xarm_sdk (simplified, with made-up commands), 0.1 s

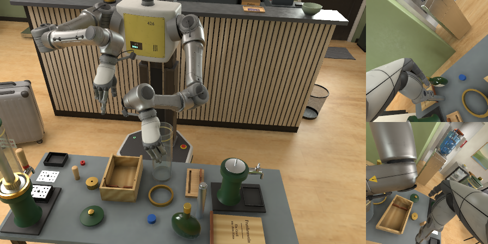R 646 30 386, 0 0 -100, 100 0 0, 73, tips 9 -10 133, 17 112 134, 7 47 80, -11 44 72. L 776 268 277, -9 36 -93, -96 -28 -2, 6, tips 16 -35 134, 17 -67 136, 7 -47 80, -11 -43 71. Base. Camera 1508 498 1046, -77 -15 -62, -23 97 4
right.set_servo_cartesian([645.7, 29.6, 386.4, -179.8, -0.1, 90.0])
right.set_gripper_position(602)
right.move_thumb(8.7, -10.1, 133.0)
right.move_index(16.6, 112.3, 133.9)
right.move_middle(6.6, 46.8, 80.3)
right.move_ring(-10.8, 43.9, 71.5)
left.set_servo_cartesian([775.8, 268.1, 277.2, -178.9, 21.5, -73.4])
left.set_gripper_position(48)
left.move_thumb(15.9, -34.8, 134.5)
left.move_index(16.5, -66.8, 135.6)
left.move_middle(6.6, -46.9, 80.3)
left.move_ring(-10.8, -43.2, 71.5)
base.move(0.0, 0.0, 0.0)

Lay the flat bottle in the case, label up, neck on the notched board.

right.set_servo_cartesian([645.0, 29.8, 386.9, -179.9, 0.0, 90.0])
right.set_gripper_position(605)
right.move_thumb(8.8, -9.9, 133.1)
right.move_middle(6.2, 46.7, 80.7)
right.move_ring(-10.7, 43.9, 71.4)
left.set_servo_cartesian([775.3, 268.1, 277.8, -178.9, 21.4, -73.5])
left.set_gripper_position(47)
left.move_thumb(15.9, -35.3, 134.0)
left.move_index(16.7, -66.2, 135.6)
left.move_middle(6.7, -47.3, 80.1)
left.move_ring(-10.8, -43.2, 71.6)
base.move(30.0, 40.9, 6.2)
